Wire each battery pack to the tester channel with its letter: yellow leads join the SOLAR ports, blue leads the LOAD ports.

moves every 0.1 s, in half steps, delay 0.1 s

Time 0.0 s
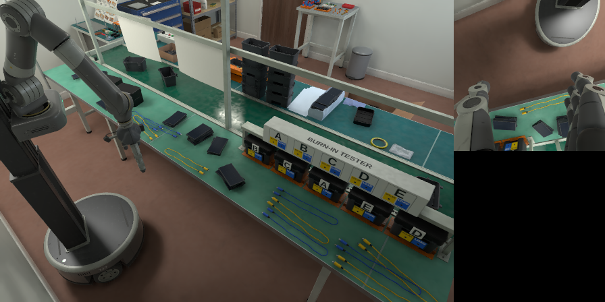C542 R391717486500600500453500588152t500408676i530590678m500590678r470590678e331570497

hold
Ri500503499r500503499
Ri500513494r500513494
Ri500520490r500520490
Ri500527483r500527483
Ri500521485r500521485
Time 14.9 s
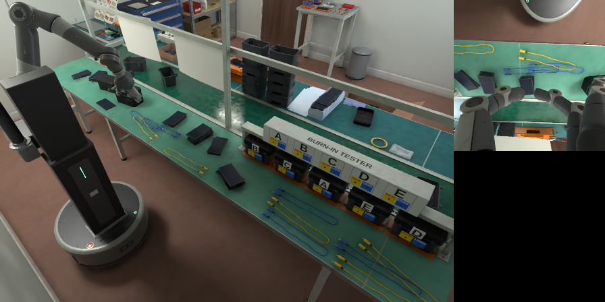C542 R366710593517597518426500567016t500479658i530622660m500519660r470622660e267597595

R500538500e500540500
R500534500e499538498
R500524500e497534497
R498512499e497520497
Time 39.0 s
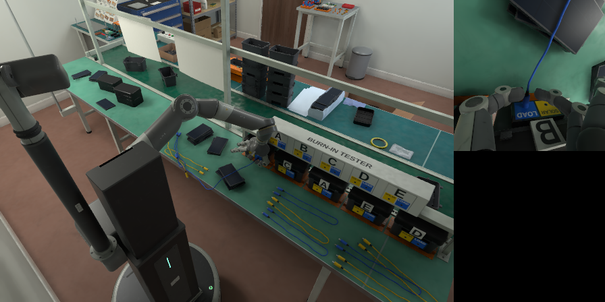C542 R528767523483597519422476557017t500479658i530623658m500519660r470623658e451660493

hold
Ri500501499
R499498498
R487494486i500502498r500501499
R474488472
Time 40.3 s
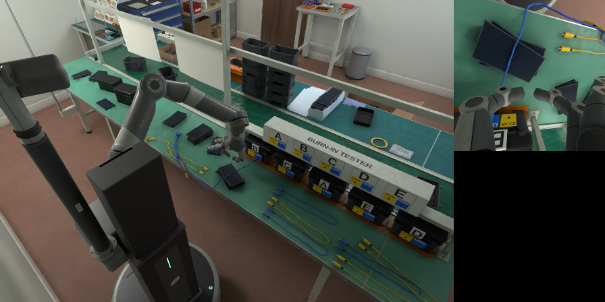C542 R495755519488598515419482556016t500479658i530623659m500518660r470623658e420636496

R384480540493496496500
R384480540493496494500
R384482538495496495500
R384482538495496495500e413472471
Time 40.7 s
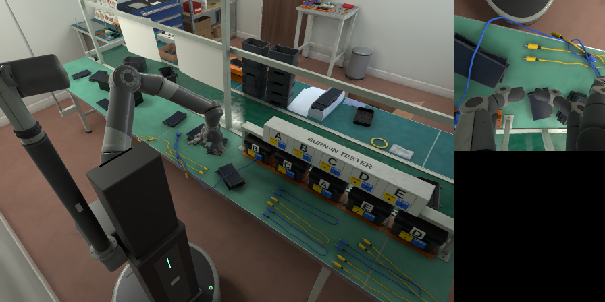C542 R469750528492599510417488554016t500479658i530623659m500518660r470623658e396628494

R386482538495496495500
R384480540495494495500
R384480538495494495500
R386480538495496495500
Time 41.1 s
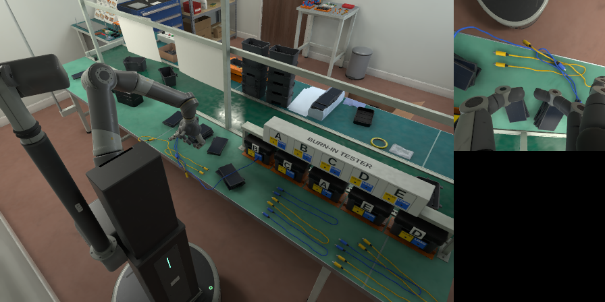C542 R443746536497600507414494551016t500479658i530622659m500518660r470623658e376623486

R401484532495498497500
R418486528495498497500
R447490519
R471496509498498499500
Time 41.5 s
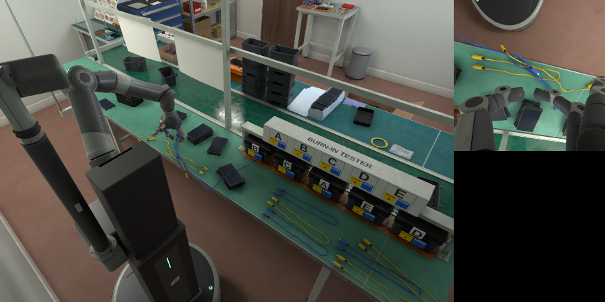C542 R421742543501600503413500550016t500479658i530622659m500518660r470623658e361622480

R491498504500498500500
hold
R500500500
hold
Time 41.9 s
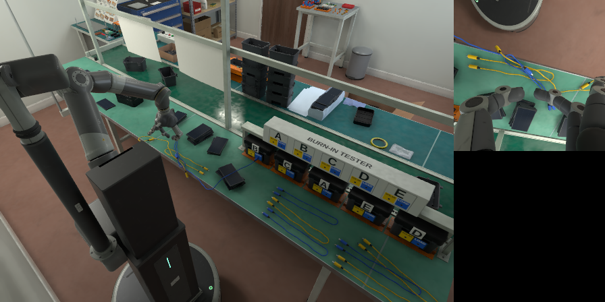C542 R417741545502600503413500549016t500479658i530622659m500518660r470623658e359623479

hold
R500506516502492501500
R500514537504484499500
R500524562506474500500
R499530581510466501500
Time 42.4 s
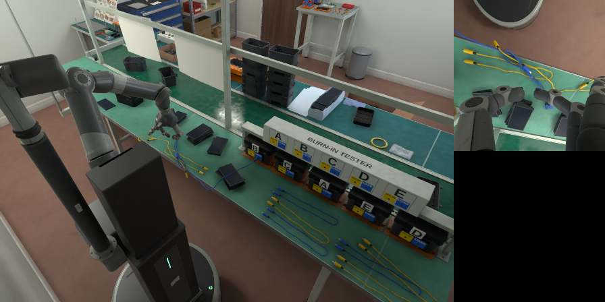C542 R417743549502600504410500543016t500479658i530622659m500518660r470623658e360624481

R502534594513460499500
R501534598515458500500
R499536599514458502500
R502534596514460504500
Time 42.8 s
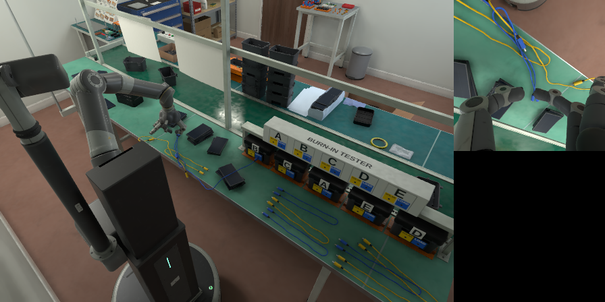C542 R417750569499599512401497515016t500479658i530622659m500518660r470623658e365632493

R501528581512466503500
R500522562510474503500
R500512539508482502500
R501506521
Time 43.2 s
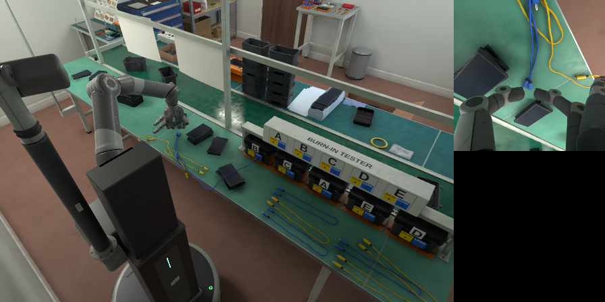C542 R417757587493598518401495489016t500479658i530622659m500518660r470623658e373642502

R500502508502496501500
hold
hold
hold
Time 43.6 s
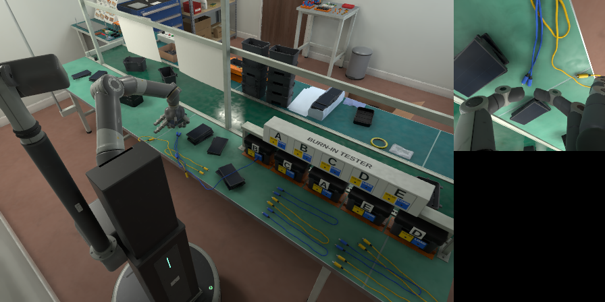C542 R417758590492598519401495484016t500479658i530622659m500518660r470623658e375643504

hold
hold
R496510515498498499500t500498500m500502500
R490524537496492499500
R484540560494486498500
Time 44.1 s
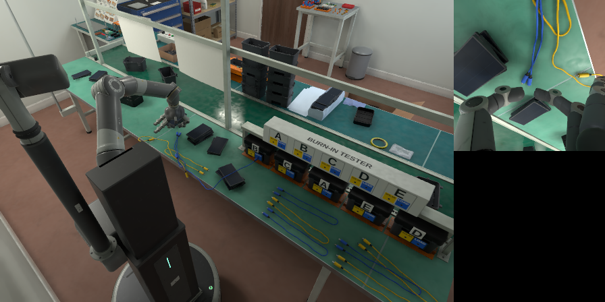C542 R416759592492598518402495483017t500478658i530622659m500519660r470623658e375645505

R481550572492484500500
R483558557494488498500
R490562537498492499500
R493550517
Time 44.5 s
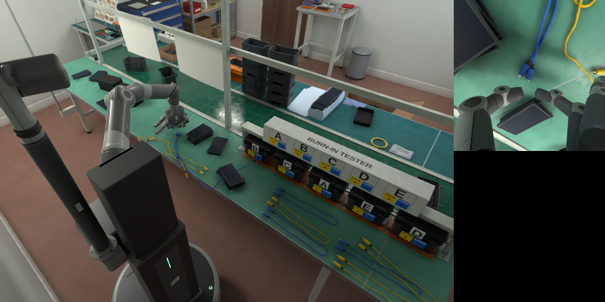C542 R413771605491599512404495473019t500477658i530622659m500520660r470623658e379661514

R499536504
R502520494502502501500
R502512484500506500500
R501504480501508498500
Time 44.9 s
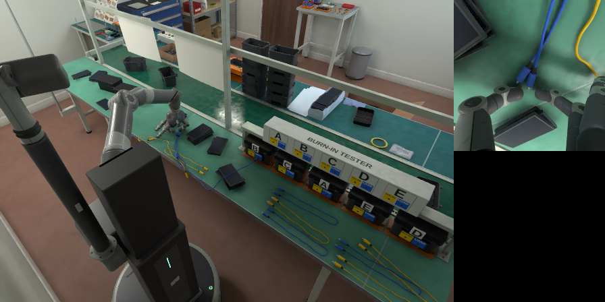C542 R412778605491599512404494473020t500477658i530622659m500520660r470623658e381668516

R502500478501506498500
R501500480500506500500
R502500484e502484494
R503500490500502500500
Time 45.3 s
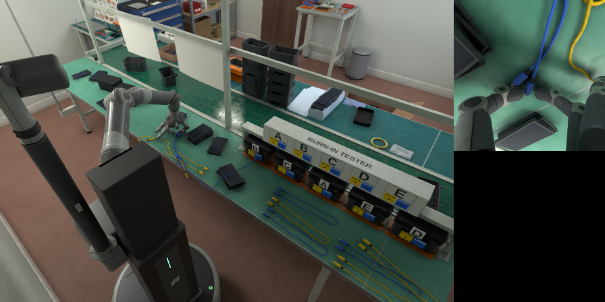C542 R413779601492599513403495478020t500477658i530622659m500520660r470623658e378665515

hold
hold
hold
hold
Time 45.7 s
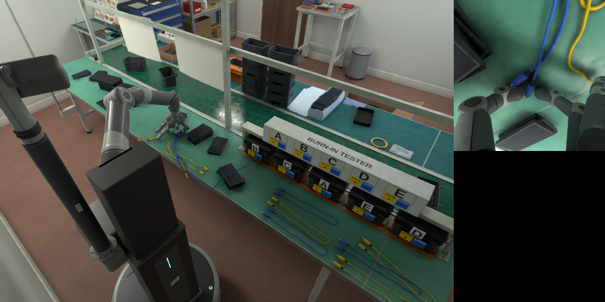C542 R413779600492599513402495479020t500477658i530622659m500520660r470623658e378663514

hold
R499500498t500501500
R499500489504500501500
R499500479506498502500
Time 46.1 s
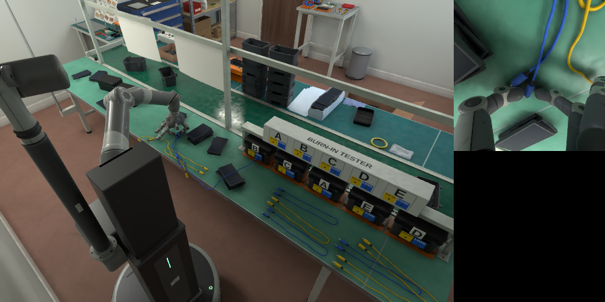C542 R413779600492599513402495479019t500478658i530622659m500520660r470623658e378663514

R499500473506498502500
R499502473506498502500
R498502477506498502500
R501500482
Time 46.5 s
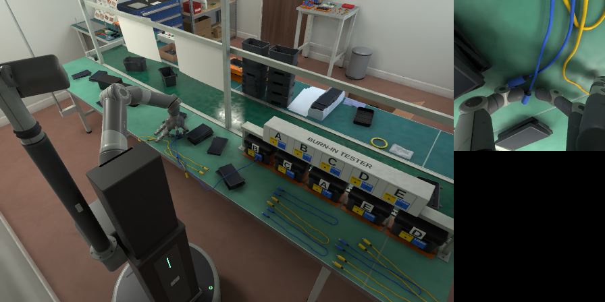C542 R413779594491598518403495477019t500478658i530622659m500520660r470623658e377658512

R501500490502500501500
hold
hold
hold
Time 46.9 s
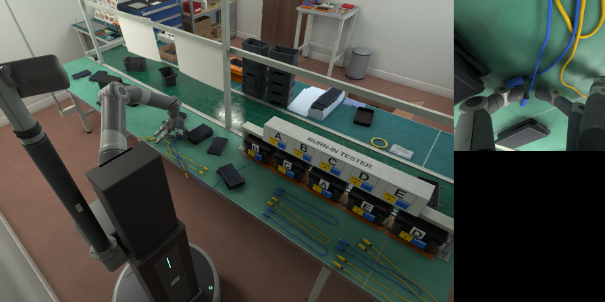C542 R413779592490598519403495477019t500478658i530622659m500520660r470623658e376655510

hold
R502496499496500499500
R502492499492500498500t500504500i500502498m500495500
Rt500505500
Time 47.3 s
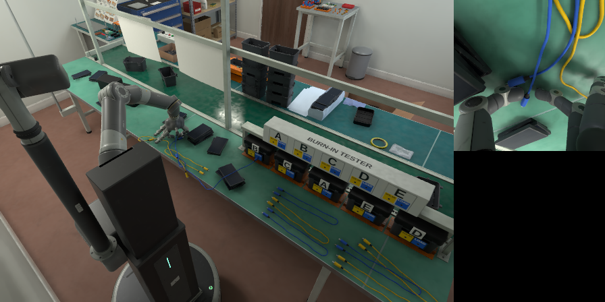C542 R413778592491598517403495477018t500478658i530622659m500520660r470623658e376655510

R500498500m500495500
Rt500504500m500494499
Rt500503500m500494499
Rt500503500m500495500
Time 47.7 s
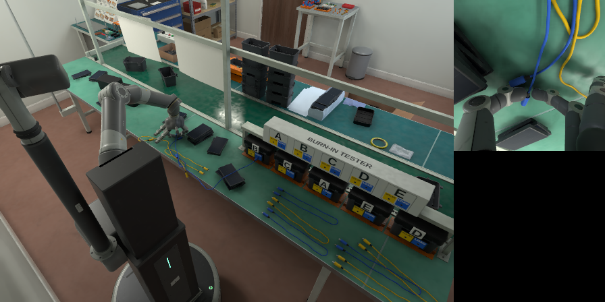C542 R413778592491598516403495477006t500483658i530621660m500513660r470623658e376656511

Rt500504500m500495500
Rt500504500m500495500
R500498500t500501500m500495500
R500490500t500502498m500497498r500501499
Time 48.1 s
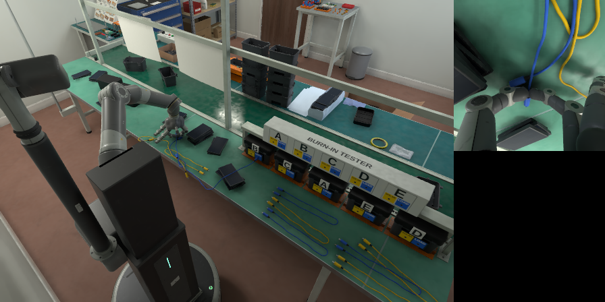C542 R413778592491598516403495477000t500486659i530621660m500509661r470623658e376656511

R501482498t500507496i500500499m500490494r500498501
R501474496502500501500t500511493i500496503m500484489r500494505
R500466494504500501500t500512493i500493505m500483489r500492506
R500454485506500502500i500494504r500493505
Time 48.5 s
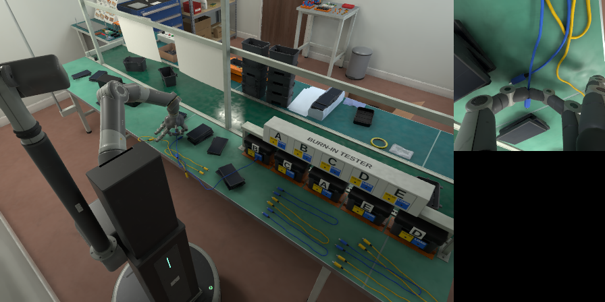C542 R413773592491598517403495477000t500487658i530615665m500508660r470616664e376653509

R501444482508500502500i500497502m500483489r500496503
R502456484508500502500i500499500r500499501
R503476490t500508495i500501499m500487492
R501492498t500505497i500502499m500491495r500499500
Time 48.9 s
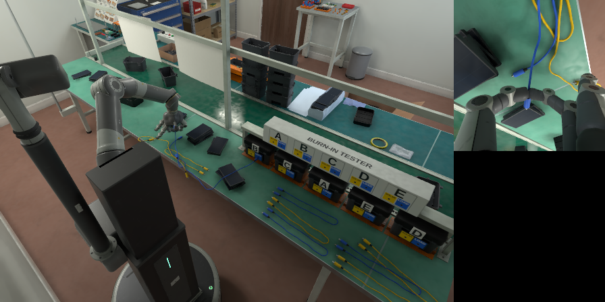C542 R414763588489597523403495477000t500487658i530605672m500508660r470608670e375644504

hold
hold
Rr500495503
Rr500494504
